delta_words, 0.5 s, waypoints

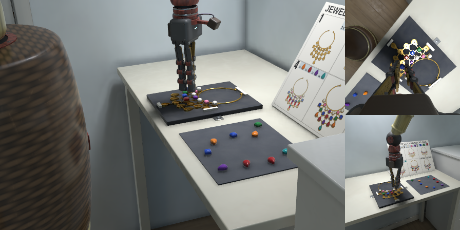R 23 390 1128, 1 100 0, 47 0 88, 14. Camera 1246, -2 39 92, 100 6 0

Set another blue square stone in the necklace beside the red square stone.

R right 1 down 30 close 14
